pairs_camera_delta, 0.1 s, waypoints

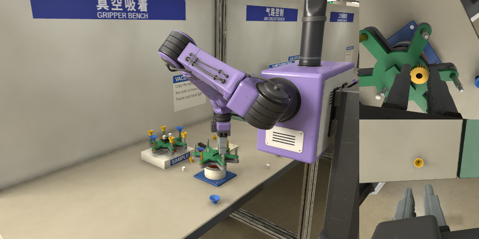R 657 -67 1519, 3 96 29, 60 -25 76, 18. L 170 119 1165, 3 96 29, 0 29 -96, 27. Base. Camera 585, -3 -96 -29

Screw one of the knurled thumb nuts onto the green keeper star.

R: position x=+1 y=+0 z=+0 | L: position x=+0 y=+5 z=+1 rotation rx=+0.0 ry=+0.3 rz=+0.1 grip=-27 | base forward=+0 left=+0 turn_left=+0.1
